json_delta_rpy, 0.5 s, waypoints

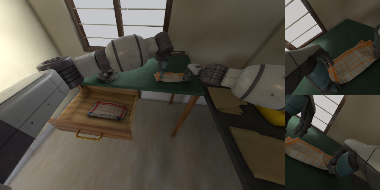R 843 -232 834, 37 4 -93, 93 1 37, 0, tips 20 51 154, 32 62 155, 6 63 154. L 856 -54 860, 1 -2 -100, -100 0 -1, 60, tips 21 -18 153, 30 -99 154, 6 -98 155. Base. Head 7 46. Camera 256 10 1237, 69 8 -72, 12 -99 0

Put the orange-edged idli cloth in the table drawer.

{"right": {"position": {"x": 0.0, "y": 0.0, "z": 0.1}, "thumb": {"thumb_x": 3.5, "thumb_y": 22.6, "thumb_z": -8.6}, "index": {"index_x": -2.8, "index_y": -14.9, "index_z": -6.6}, "middle": {"middle_x": 0.3, "middle_y": -6.3, "middle_z": -3.2}}, "left": {"position": {"x": -20.4, "y": -2.1, "z": -29.2}, "grip": 0.47, "thumb": {"thumb_x": -0.1, "thumb_y": -1.2, "thumb_z": 0.0}, "index": {"index_x": 0.0, "index_y": 2.5, "index_z": 0.0}, "middle": {"middle_x": 0.0, "middle_y": 2.0, "middle_z": 0.0}}}
